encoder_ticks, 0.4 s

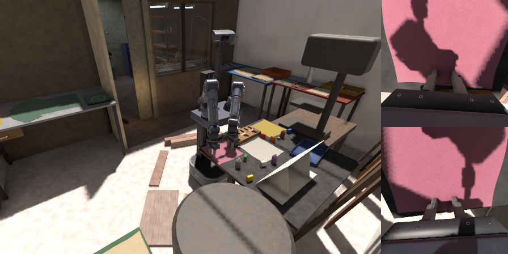R joints 13 41 -24 105 -5 26 -113, 404 -396 816, 0 0 -100, 100 -4 0, 35. L joints -54 80 -14 67 1 49 -44, 412 -209 816, 0 0 -100, -100 5 0, 35. Torso joints 545. Base. Camera 1279 -1209 1759, -71 49 -51, 57 82 0
2191,2513,1779,3242,1989,2348,768,35,1432,2956,1888,2810,2062,2607,1549,35,545,0,0,2048

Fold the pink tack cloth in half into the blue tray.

2191,2517,1780,3240,1990,2348,768,28,1433,2957,1888,2812,2062,2605,1548,26,545,0,0,2048
